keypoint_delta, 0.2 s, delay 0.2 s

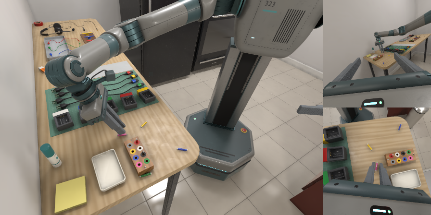R -117 474 386, 41 91 7, 15 0 -99, 16. L 399 299 268, -99 7 13, 14 8 99, 128. Camera 514, 4 69 73, 100 -6 0

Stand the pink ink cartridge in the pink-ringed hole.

R501509500 L500500500500500500500500500
